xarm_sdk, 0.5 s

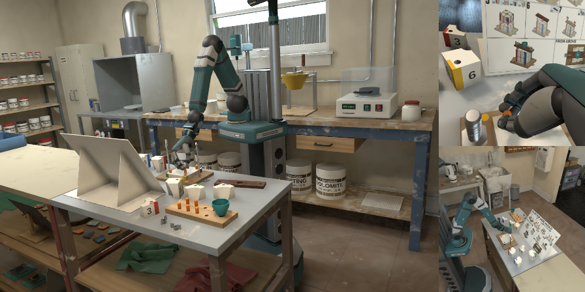R 508 169 892, 7 46 -89, 95 -30 -9, 4, tips 14 36 125, 24 55 125, 6 57 126. Base. Camera 1182 1421 1346, -55 -79 -26, -81 59 -8
arm.set_servo_cartesian([507.6, 168.8, 892.0, -174.4, -27.2, 69.7])
arm.set_gripper_position(39)
arm.move_thumb(14.1, 36.4, 124.5)
arm.move_index(23.6, 54.7, 125.2)
arm.move_middle(6.1, 57.0, 125.6)
base.move(0.0, 0.0, 0.0)

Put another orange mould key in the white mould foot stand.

arm.set_servo_cartesian([508.3, 168.0, 884.3, -165.4, -26.0, 59.6])
arm.set_gripper_position(0)
arm.move_thumb(14.0, 42.5, 122.9)
arm.move_index(22.9, 52.4, 124.1)
arm.move_middle(6.0, 53.5, 124.1)
